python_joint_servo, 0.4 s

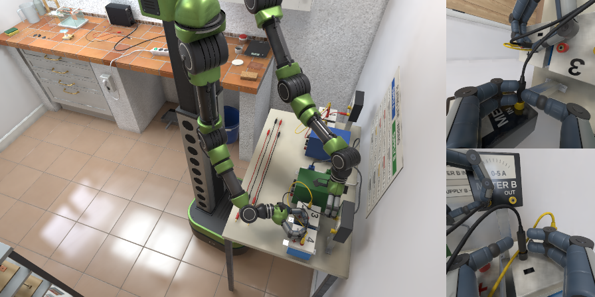R joints 30 -6 64 104 -68 -35, 540 -311 125, 99 -11 0, -11 -99 1, 19, tips 0 -19 130, 12 17 130, -12 17 130. L joints -35 40 43 9 -74 -49, 592 -257 175, 12 -78 -61, -9 61 -79, 3, tips 0 10 125, 12 -11 130, -12 -11 130. Torso joints 836. Base. Camera 531 -876 1180, -34 56 -76, 87 48 -4
right.servo_j([0.530, -0.108, 1.116, 1.815, -1.186, -0.618])
right.gripper.move(0.019)
right.move_thumb(0.000, -0.019, 0.130)
right.move_index(0.012, 0.017, 0.130)
right.move_middle(-0.012, 0.017, 0.130)
left.servo_j([-0.611, 0.689, 0.742, 0.158, -1.286, -0.848])
left.gripper.move(0.003)
left.move_thumb(0.000, 0.010, 0.125)
left.move_index(0.012, -0.011, 0.130)
left.move_middle(-0.012, -0.011, 0.130)
torso.move(0.836)
base.move(0.000, 0.000, 0.000)

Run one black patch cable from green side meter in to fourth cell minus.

right.servo_j([0.529, -0.110, 1.124, 1.821, -1.188, -0.611])
right.gripper.move(0.017)
right.move_thumb(0.000, -0.018, 0.129)
right.move_index(0.012, 0.016, 0.130)
right.move_middle(-0.012, 0.016, 0.130)
left.servo_j([-0.605, 0.707, 0.709, 0.162, -1.271, -0.854])
left.gripper.move(0.000)
left.move_thumb(0.000, -0.002, 0.118)
left.move_index(0.012, 0.002, 0.122)
left.move_middle(-0.012, 0.002, 0.122)
